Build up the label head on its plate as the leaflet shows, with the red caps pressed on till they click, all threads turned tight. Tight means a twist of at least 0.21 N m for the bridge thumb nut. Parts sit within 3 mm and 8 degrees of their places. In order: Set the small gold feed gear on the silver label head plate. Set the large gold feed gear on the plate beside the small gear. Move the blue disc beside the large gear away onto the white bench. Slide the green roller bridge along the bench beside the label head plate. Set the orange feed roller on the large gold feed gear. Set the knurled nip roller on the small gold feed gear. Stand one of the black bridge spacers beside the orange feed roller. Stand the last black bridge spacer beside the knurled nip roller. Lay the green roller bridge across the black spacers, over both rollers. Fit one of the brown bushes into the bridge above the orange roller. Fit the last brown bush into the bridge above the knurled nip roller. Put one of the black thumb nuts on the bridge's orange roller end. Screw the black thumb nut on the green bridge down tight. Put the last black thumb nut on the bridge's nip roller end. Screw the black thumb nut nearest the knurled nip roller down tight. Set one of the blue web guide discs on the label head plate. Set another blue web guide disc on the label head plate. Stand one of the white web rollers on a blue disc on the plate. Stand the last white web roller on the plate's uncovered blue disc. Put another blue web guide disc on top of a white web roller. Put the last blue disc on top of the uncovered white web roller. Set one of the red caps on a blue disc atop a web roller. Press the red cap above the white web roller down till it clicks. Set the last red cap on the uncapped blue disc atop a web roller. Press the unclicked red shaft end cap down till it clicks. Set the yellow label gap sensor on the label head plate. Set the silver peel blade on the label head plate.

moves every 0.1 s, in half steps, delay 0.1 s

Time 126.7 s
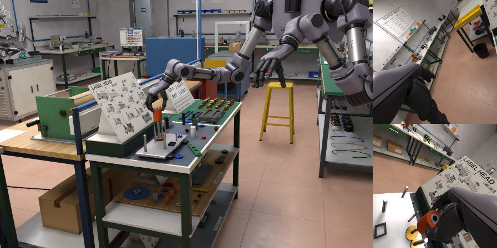C518 R463612660499600498407499464037t516522624i523573625m505573625r488543556l472541551e561576698 L572561543497598479590512542096t515512623i526395624m505394625r484394622l460398603e654571550

R500508500
R500508500
R500508500
R500508500
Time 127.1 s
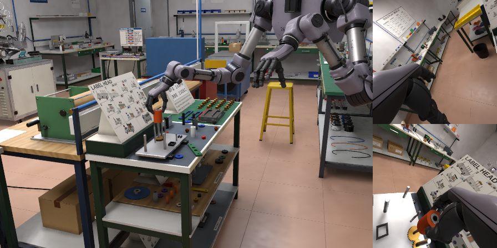C518 R463614659500600497407499464037t516522624i523573625m505573625r488543556l472541551e562576697 L571561543497598479590512542096t515512623i526395624m505394625r484394622l460398603e654571550

hold
R502508501
Rt500520495
hold
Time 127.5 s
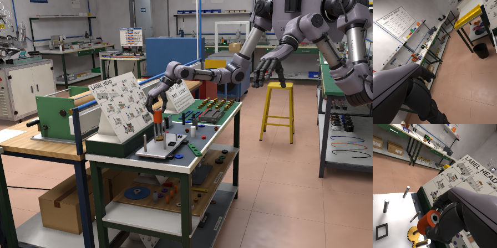C518 R463614659500600497407498464036t516522624i523573625m505573625r488543556l472541551e562576697 L571561543497598479590512542096t515512623i526395624m505394625r484394622l460398603e654571550

R502506501
R502496501
R502486501
R499482502
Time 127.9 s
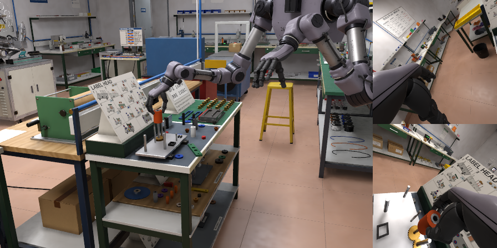C518 R463614660500600497407499464036t514522624i523573625m505573625r488543556l472541551e562576697 L572561543497598479590512542096t515512623i526395624m505394625r484394622l460398603e654571550

R499490502
hold
hold
hold
R498500499501500498500
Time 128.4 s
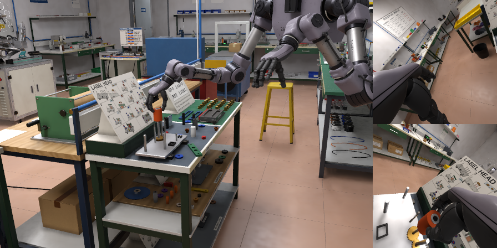C518 R463612660500600497407499464036t514522624i523573625m505573625r488543556l472541551e561576698 L571561543497598479590512542096t515512623i526395624m505394625r484394622l460398603e654571550

R496502500
R497504501
R500504500
R500506500t503521495
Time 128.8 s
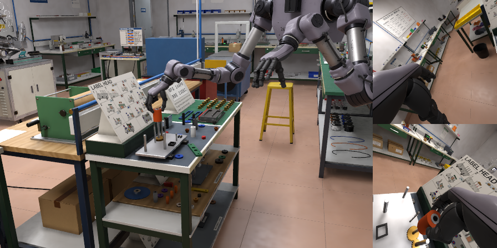C518 R463613660501600497407500464036t514522624i523573625m505573625r488543556l472541551e561575697 L571561543497598479590512542096t515512623i526395624m505394625r484394622l460398603e654571550

R498508499
R498508499
R500508500
hold
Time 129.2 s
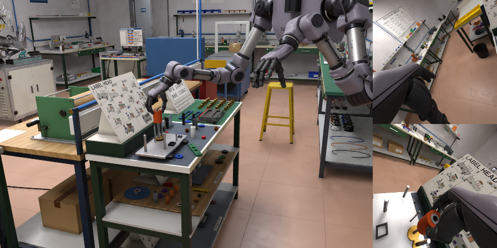C518 R463615660501600497407500464036t515522624i523573625m505573625r488543556l472541551e561576697 L571561543497598479590512542096t515512623i526395624m505394625r484394622l460398603e654571550

hold
hold
R500514500
R500532500
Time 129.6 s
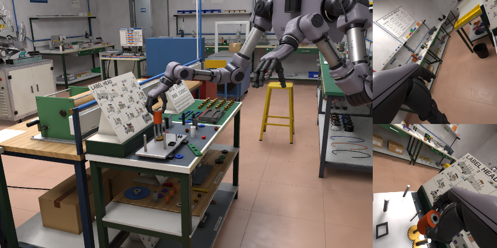C518 R463615660501600497407500464037t515522624i523573625m505573625r488543556l472541551e561576697 L572561543497598479590512542096t515512623i526395624m505394625r484394622l460398603e654571550

R500550500
R500562500
R500562500
R500554500502500501500
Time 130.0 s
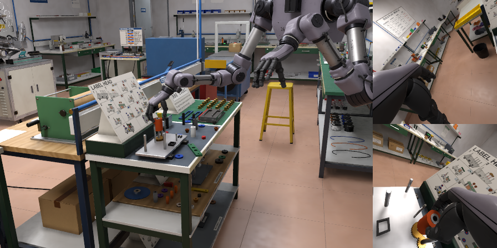C518 R463625660501600497407500464037t515522624i523572625m505573625r488543556l472541551e562576695 L572561543497598479590512542096t515512623i526395624m505394625r484394622l460398603e654571550

R498542499
R497530501t501516496i500492498m500493498
R499518502500500500500t500506499i500498499m500498499
Rt500499500i500501500m500501500
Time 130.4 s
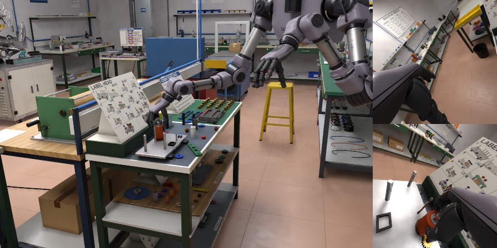C518 R463635660501600498407500464037t515521624i523572625m505573625r488543556l472541551e562576693 L572561543497598479590512542096t515512623i526395624m505394625r484394622l460398603e654571550

hold
Ri500501500m500501500
Rt500500499i500501500m500501500
Rt500498500i500503500m500503500
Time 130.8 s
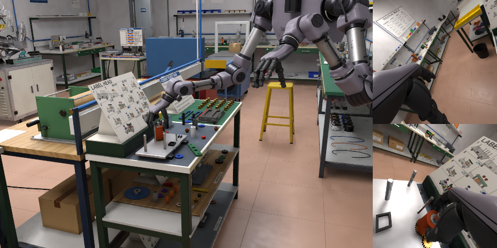C518 R463635660501600498407500464041t515519624i523574625m505574625r488543556l472541551e562576693 L571561543497598479590512542096t515512623i526395624m505394625r484394622l460398603e654571550

Rt500493500i501506500m500506500r500499503l500499502
Rr500499505l501498505
Rt500496500r500499505l501497505
Rr500499505l501498506
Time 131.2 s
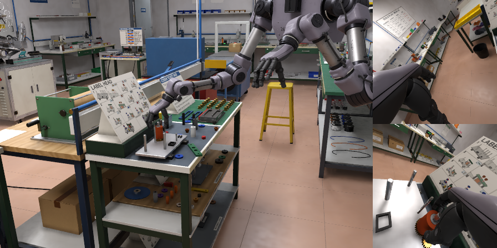C518 R463635660501600498407500464052t515513624i523580625m505580625r488542559l473539554e562576693 L571561543497598479590512542096t515512623i526395624m505394625r484394622l460398603e654571550

Rr500499505
Rr500499504l500500503
Rr500499503
hold
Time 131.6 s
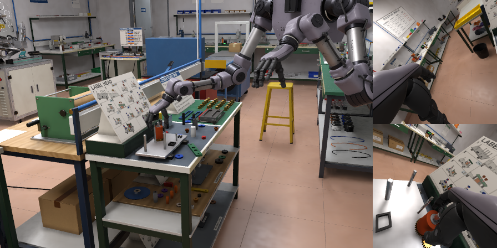C518 R463635660501600498407500464053t515513624i523580625m505581625r489541565l473537559e562576693 L571561543497598479590512542096t515512623i526395624m505394625r484394622l460398603e654571550

R500496500t500501500
R500480500
R501460503t500502500i500499500m500499500
R511442516500504500500t500505500i500495500m500496500
R524436534500508500500
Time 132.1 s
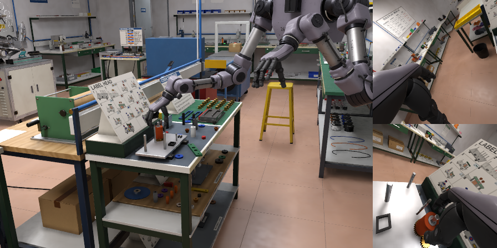C518 R463631660501600498407500464052t515513624i523580625m505580625r489540566l473538559e562576694 L571561543497598479590512542096t515512623i526395624m505394625r484394622l460398603e654571550

R543452555500514500500t500501500i500500501m500500501
R556472573500518500500t500506500i500498500m500498500r500500499
R564492582500520500500t500501500i500499500m500499500r500500501
R563502581499518502500t500503500i500497500m500498500r500500501
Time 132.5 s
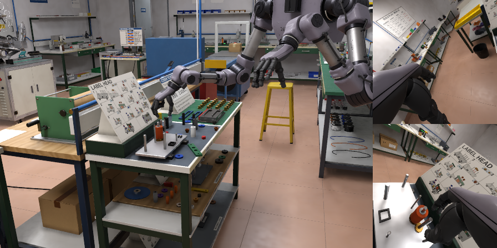C518 R471621671500600498404499473045t515517624i523577626m505578625r489540566l473538559e571578707 L571561543497598479590512542096t515512623i526395624m505394625r484394622l460398603e654571549

R563508581501518503500t500499500i500499500m500499500r500500501
R563514581502520501500t500499500
R563518581500520500500i500501500
R561520583500520500500i500501500
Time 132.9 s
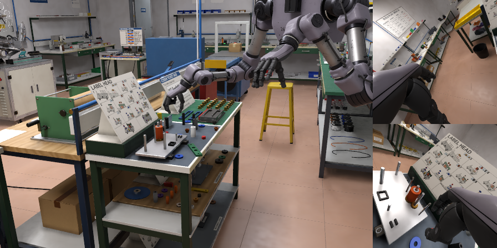C518 R484622688498600499401498487041t515519624i523575625m505576625r489540567l473538559e583575727 L572561543497598480590512542096t515512623i526395624m505394625r484394622l460398603e654571549

R561522583502520501500
R560524577502520501500
R560528577502518501500
R558530576500518500500
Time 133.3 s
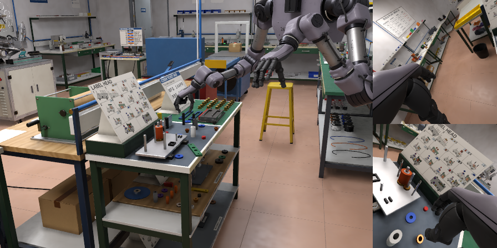C518 R497626704497600500400497501042t515518624i523575625m505576625r489540567l473538559e594566744 L571561543497598479590512542096t515512623i526395624m505394625r484394622l460398603e654571549

R550530567500516500500
R542528554500514500500
R527522536502510501500
R517518522
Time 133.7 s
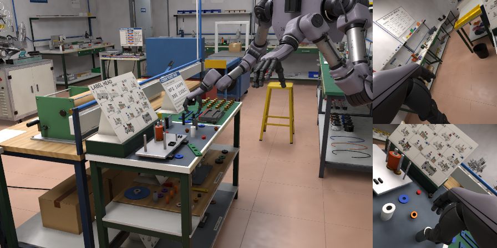C518 R508632718497600500401497513042t515518624i523575625m505576625r489540567l473538559e601557754 L572561543497598479590512542096t515512623i526395624m505394625r484394622l460398603e654571549

R508512510500502500500
R504506505
hold
hold
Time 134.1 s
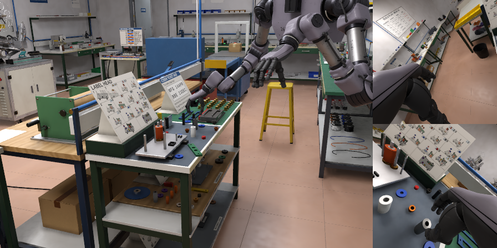C518 R511635722496600500401496515042t515518624i523575625m505576625r489540567l473538559e603556755 L571561543497598479590512542096t515512623i526395624m505394625r484394622l460398603e654571550

hold
R500516500
R502534501
R503542499
R502540501
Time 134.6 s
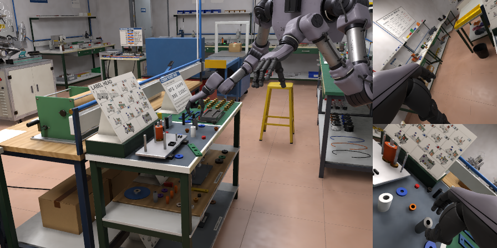C518 R511638722496600500401496515042t515518624i523575625m505576625r489540567l473538559e604559753 L571561543497598479590512542096t515512623i526395624m505394625r484394622l460398603e654571550

R502530501
R500520500
R500512500
R500504500
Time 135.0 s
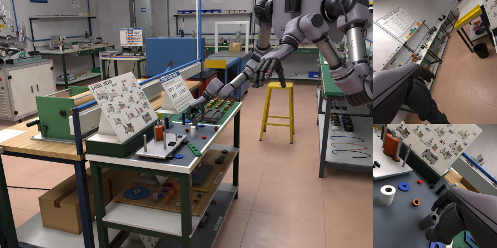C518 R511645722496600500401496515042t515518624i523575625m505576625r489540567l473538559e605563748 L571561543497598479590512542096t515512623i526395624m505394625r484394622l460398603e654571550

hold
Rt500501500i500498500m500499500
Rt500505500i499495500m500495500
Rt500508500i499491500m500492500
Rt500511500i499490500m500490500
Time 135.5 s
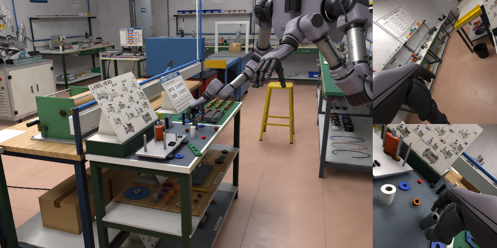C518 R511646722496600501401496515040t515520624i523574625m505574625r489540567l473538559e605564747 L571561543497598479590512542096t515512623i526395624m505394625r484394622l460398603e654571550

Rt500509500i499495500
Rt500503500i500500499m500495500
Rt500501499i500497499m500499499
Rt501509497i499492498m500495498r500500498l500500499
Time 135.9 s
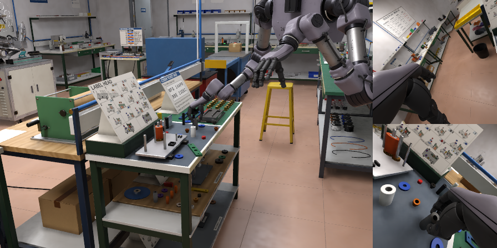C518 R511646722496600501401496515023t515528625i522567626m505566625r489540567l473538559e605564747 L571561543497598479590512542096t515512623i526395624m505394625r484394622l460398603e654571550

Rt502514496i499490498m500494497r500500497l500500497
hold
Rm500494498r500500497
Rr500500497l500500498
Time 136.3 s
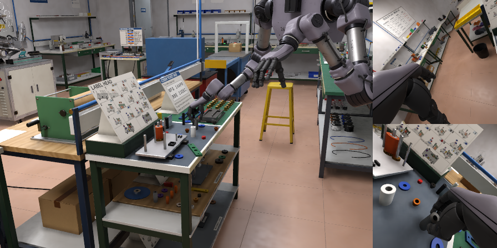C518 R511646722496600501401496515021t515529624i522565625m505565625r489540564l473538557e605564747 L571561543497598479590512542096t515512623i526395624m505394625r484394622l460398603e654571550

Rl500500498
Rm500495498r500500497l500500498
Rt501514496l500501498
R500496500
